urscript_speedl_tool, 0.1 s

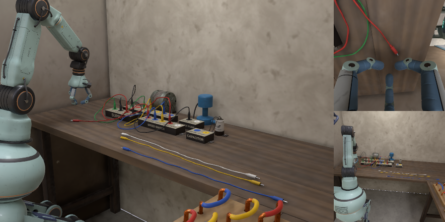R -448 472 1866, -10 99 1, -96 -9 -28, 27, tips 0 -22 133, 18 11 132, -18 11 132. Base. Camera 560, 0 26 96, 100 1 0

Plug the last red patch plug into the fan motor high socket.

speedl(in_tool([0.000, 0.018, 0.089, 0.00, 0.01, -0.18]), a=5)
rq_move(206)
set_thumb([0.000, 0.000, 0.000])
set_index([0.000, 0.000, 0.000])
set_middle([0.000, 0.000, 0.000])
set_base([0.000, 0.000, 0.00])
